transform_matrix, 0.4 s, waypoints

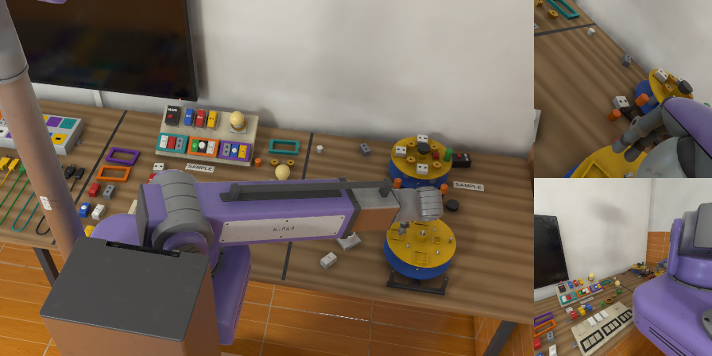R 405 -457 124, -1 1 -100, 99 13 -1, 37, tips 15 22 122, 24 73 123, 6 74 123, -8 31 78, -18 32 70. Base. Camera -623 -305 1312, 68 13 -72, 19 -98 0
matrix: -0.128 0.992 -0.007 0.405 0.992 0.128 0.007 -0.457 0.008 -0.006 -1.000 0.124; gripper: 0.037; thumb: 0.015 0.022 0.122; index: 0.024 0.073 0.123; middle: 0.006 0.074 0.123; ring: -0.008 0.031 0.078; little: -0.018 0.032 0.070
base: 0.000 0.000 0.000

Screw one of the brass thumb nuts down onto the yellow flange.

matrix: -0.600 0.800 0.000 0.419 0.800 0.600 0.002 -0.291 0.002 0.001 -1.000 0.111; gripper: 0.036; thumb: 0.015 0.021 0.122; index: 0.023 0.073 0.123; middle: 0.006 0.073 0.123; ring: -0.008 0.031 0.077
